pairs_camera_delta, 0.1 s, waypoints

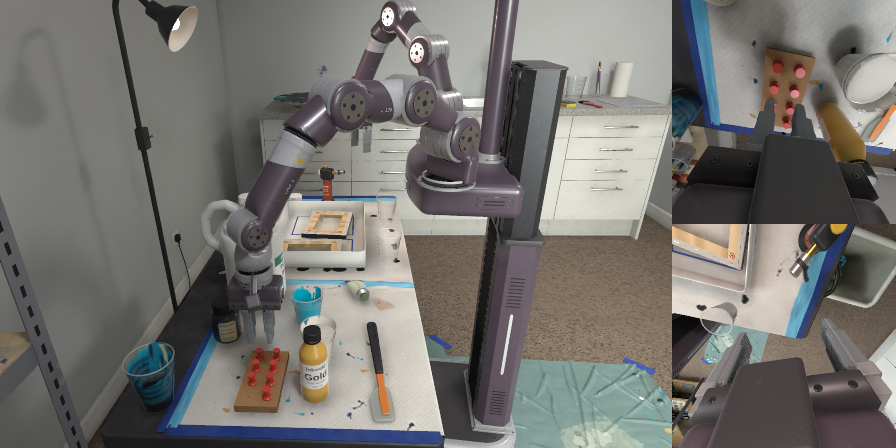R 92 -292 1660, 1 91 41, -38 -38 84, 94. L -146 215 864, 2 91 41, 100 0 -5, 25. Base. Camera 648, -2 -91 -41

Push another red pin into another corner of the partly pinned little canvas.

R: position x=+0 y=+0 z=+0 rotation rx=-0.2 ry=+0.4 rz=+0.1 | L: position x=-18 y=+54 z=-17 rotation rx=-0.5 ry=+0.2 rz=+0.2 | base forward=+0 left=+0 turn_left=+0.0
